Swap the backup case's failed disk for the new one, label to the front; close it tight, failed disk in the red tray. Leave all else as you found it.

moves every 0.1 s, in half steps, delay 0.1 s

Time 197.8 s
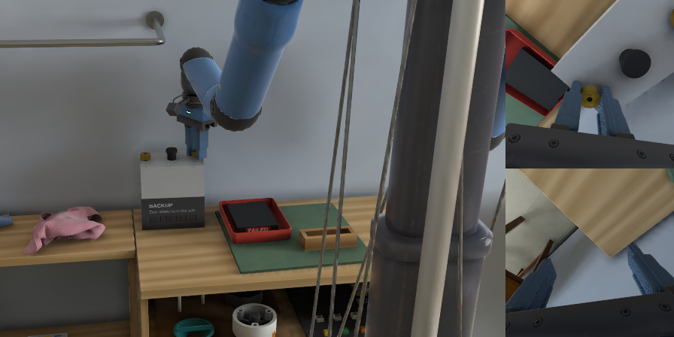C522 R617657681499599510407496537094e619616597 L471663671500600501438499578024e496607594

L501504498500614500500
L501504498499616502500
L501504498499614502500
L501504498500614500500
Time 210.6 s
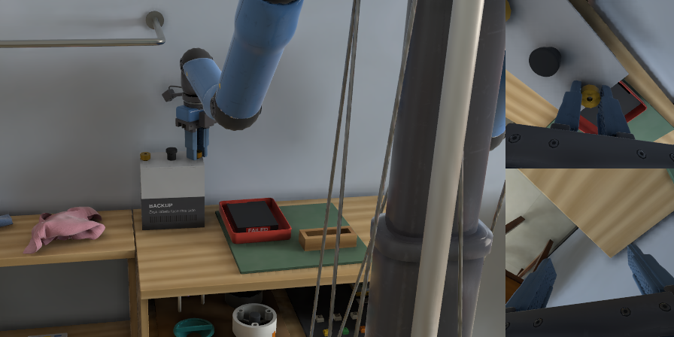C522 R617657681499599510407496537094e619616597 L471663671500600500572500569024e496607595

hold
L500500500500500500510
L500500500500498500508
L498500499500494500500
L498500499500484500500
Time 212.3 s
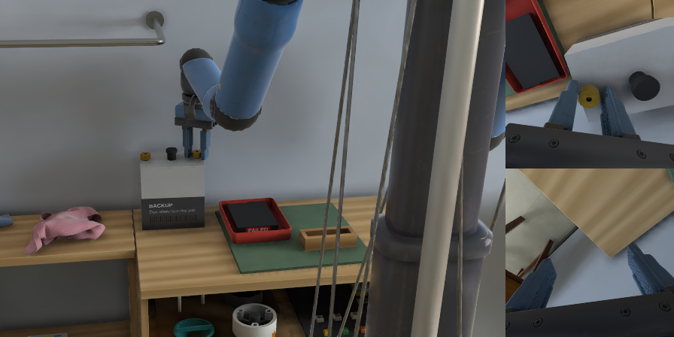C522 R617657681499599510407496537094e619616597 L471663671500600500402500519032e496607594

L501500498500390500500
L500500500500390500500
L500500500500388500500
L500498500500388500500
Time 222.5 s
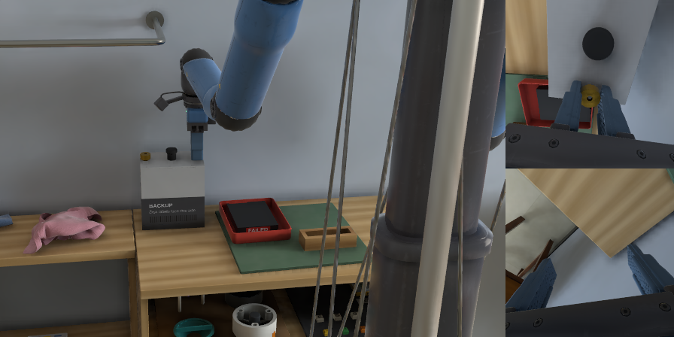C522 R617657681499599510407496537094e619616597 L471663671500600500500500600024e496607594

L500500500500612500500
L500500500499604502500
L500500500499564502500
L500500500500522500500
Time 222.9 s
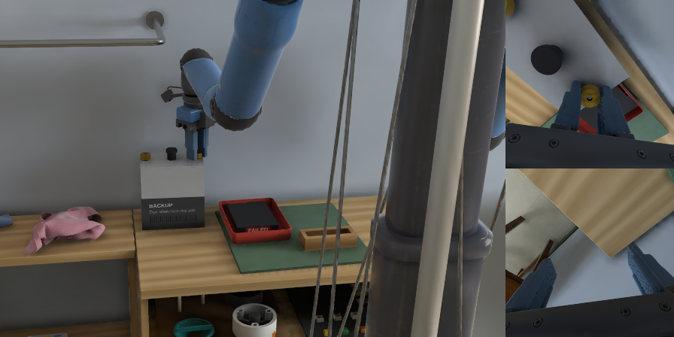C522 R617657681499599510407496537094e619616597 L471663671500600500570500571024e496607595

hold
hold
L500500500500500500510
L500500500500500500508
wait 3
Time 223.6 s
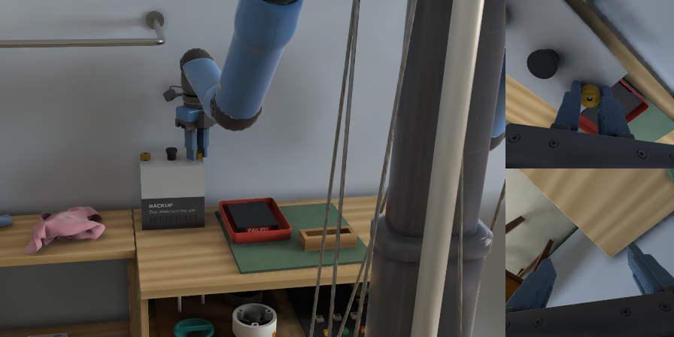C522 R617657681499599510407496537094e619616597 L471663671500600500573500568024e496607595

hold
L498500499500492500500
L498500499500456500500
L500498500500418500500
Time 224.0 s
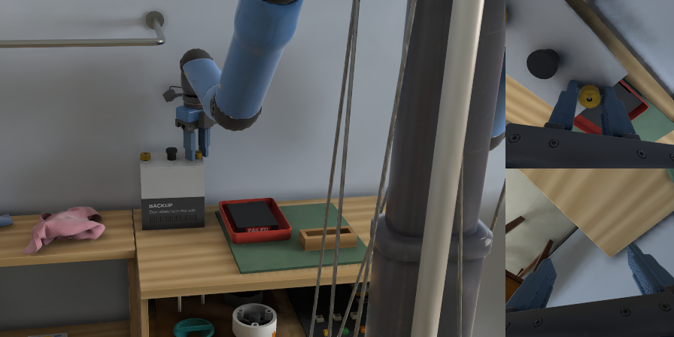C522 R617657681499599510407496537094e619616597 L471663671500600500572500570032e496607595

L501498498500402500500
L501500498500398500500
L500500500500396500500
L500500500500398500500
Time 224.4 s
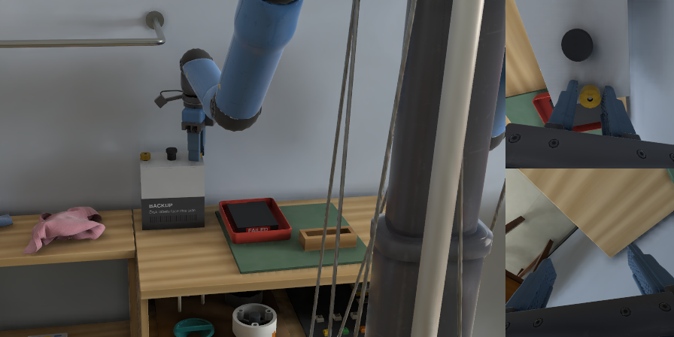C522 R617657681499599510407496537094e619616597 L471663671500600500510500599032e496607594

L500498500500398500500
L500500500500398500500
L500500500500398500500
L501498498500398500500
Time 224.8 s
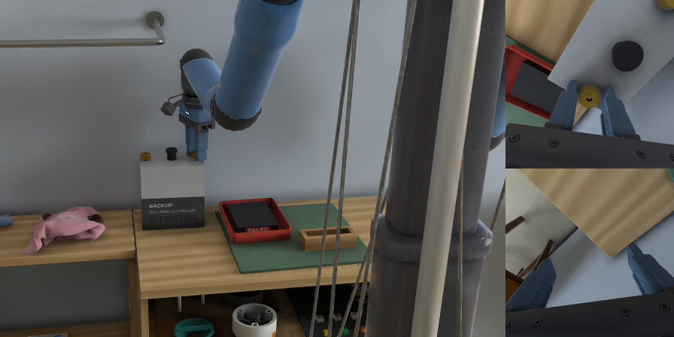C522 R617657681499599510407496537094e619616597 L471663671500600500437500577032e496607595

L501498498500398500500
L500500500500398500500
L500500500500398500500
L500498500500398500500
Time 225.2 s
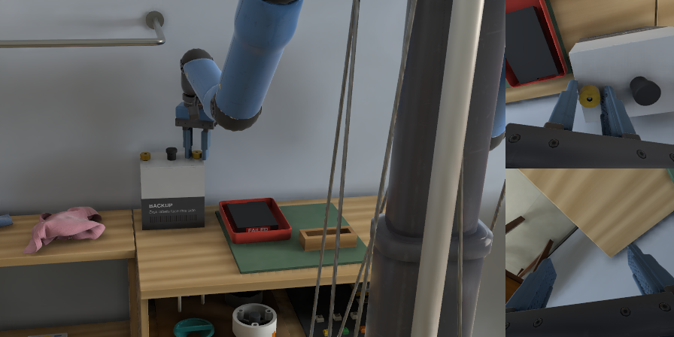C522 R617657681499599510407496537094e619616597 L471663671500600500400500510032e496607595

L500500500500398500500
L500500500500406500500
L500498500500442500500
L501498498500480500500
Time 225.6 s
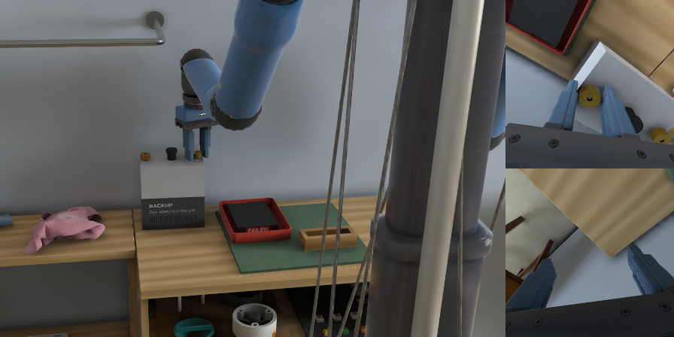C522 R617657681499599510407496537094e619616597 L471663671500600500421500439032e496607595

hold
hold
L500500500500500500480
hold
hold
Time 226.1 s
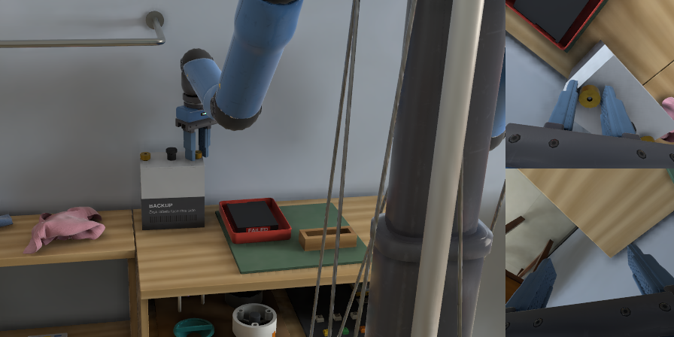C522 R617657681499599510407496537094e619616597 L471663671500600500427500432032e496607595

hold
hold
hold
L500498500500508500500
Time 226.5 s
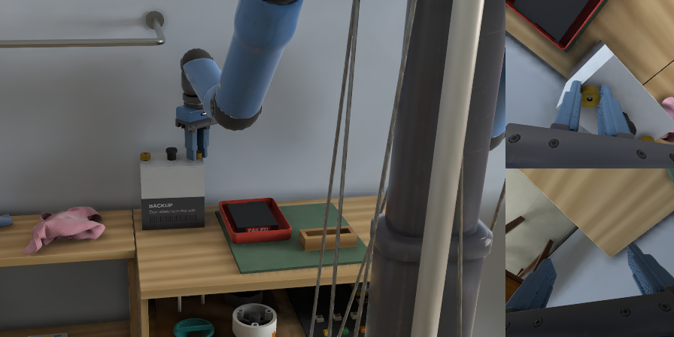C522 R617657681499599510407496537094e619616597 L471663671500600500427500432024e496607595

L500498500500546500500
L500498500501586498500
L500498500501604498500
L500498500500606500500
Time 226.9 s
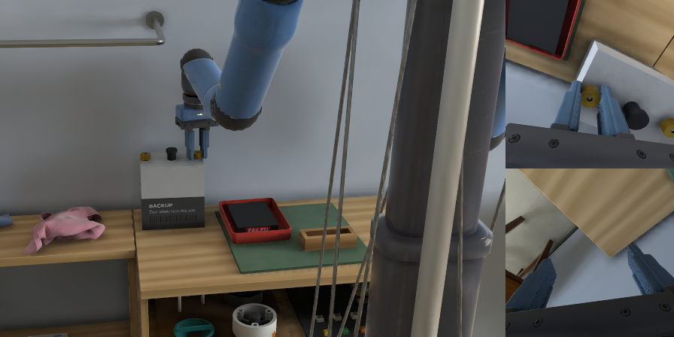C522 R617657681499599510407496537094e619616597 L471663671500600500405500470024e496607595

L500498500500608500500
L500498500500608500500
L500498500500608500500
L500498500500608500500
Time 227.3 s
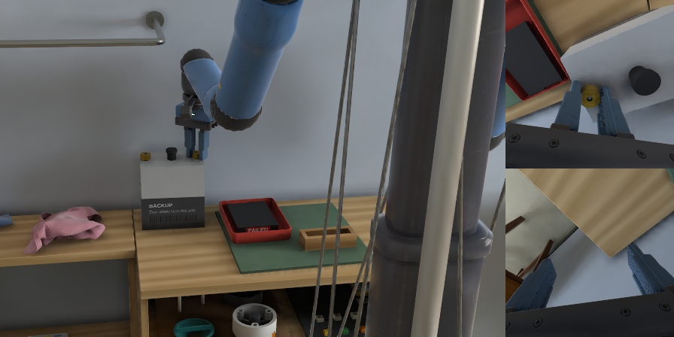C522 R617657681499599510407496537094e619616597 L471663671500600500413500550024e496607594

L500498500498606499500
L500498500498604499500
L500498500500590500500
L500498500500570500500
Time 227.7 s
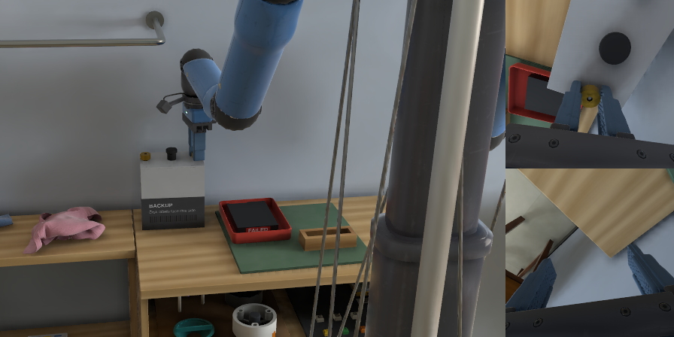C522 R617657681499599510407496536094e619616597 L471663671500600500473500596025e496607595

L500498500500542500500
hold
hold
hold
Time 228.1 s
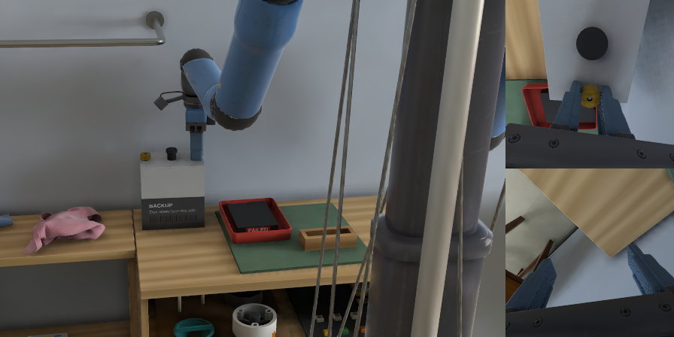C522 R617657681499599510407496537094e619616597 L471663671500600500498500600025e496607595

hold
hold
hold
hold
L500498500500500500525
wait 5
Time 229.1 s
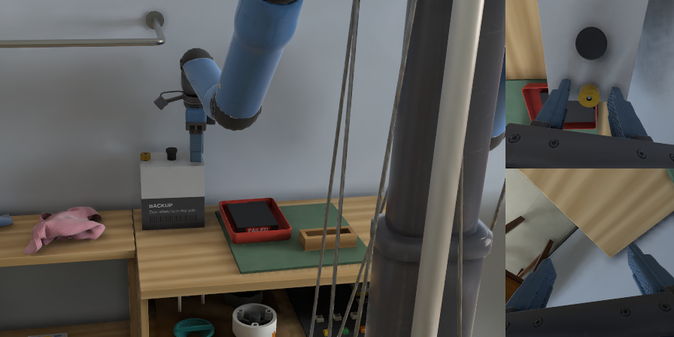C522 R617657681499599510407496537094e619616597 L471663671500600500498500600050e496607595

L501490498
L501472498
L508462498500488500500
L524458493500468500500
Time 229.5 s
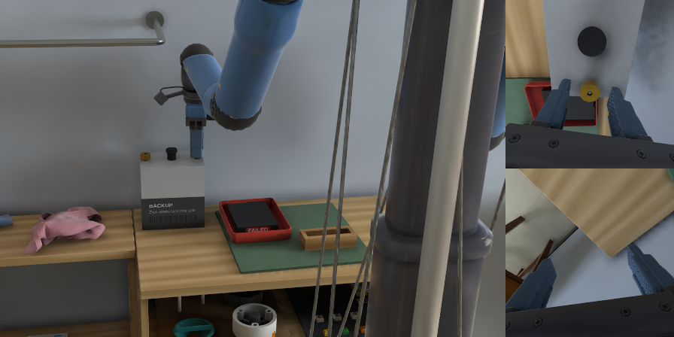C522 R617657681500599510407496537094e619616597 L471659671500600500497500600050e496607595

L551468487500452500500
L579486482500444500500
L597500479500442500500
L602504477500440500500
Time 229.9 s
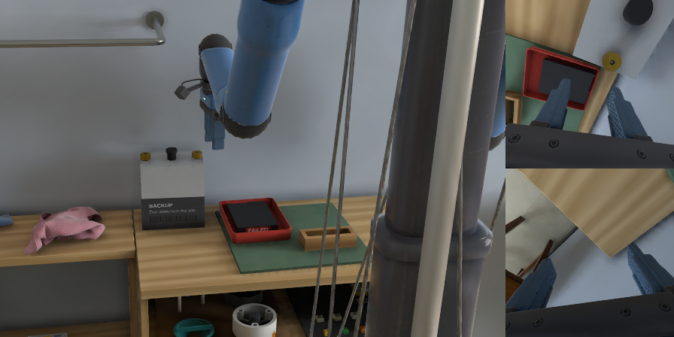C522 R617657681500599510407496537094e619616597 L485654668500600500461499592050e501610592

L602504477498438499500
L601504476498438499500
L600504478500440500500
L600504478501440498500
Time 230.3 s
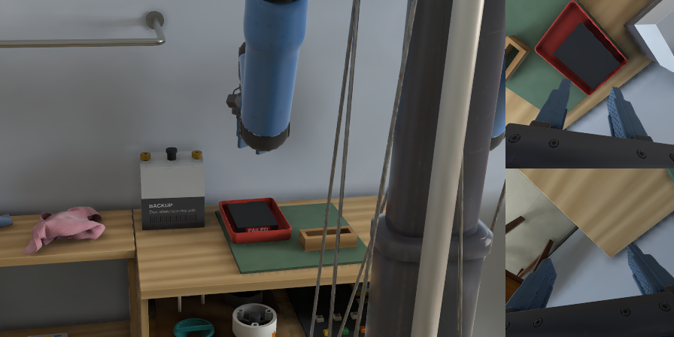C522 R617657681500599510407496537094e619616597 L508655663499600500423500564050e510614586

L585504479501448498500
L559502485500462500500
L533500494498478499500
L513500498
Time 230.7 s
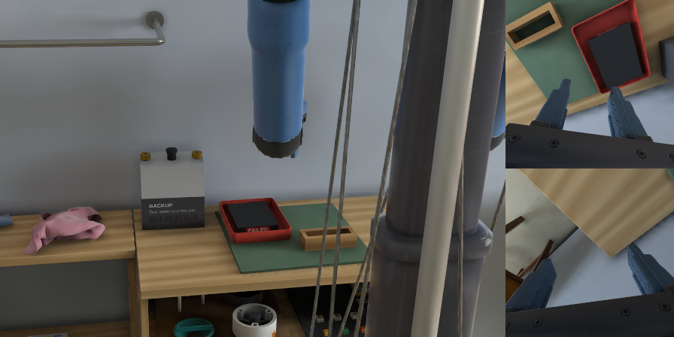C522 R617657681499599510407496537094e619616597 L524656659499600500406499535050e516616582

hold
hold
hold
hold
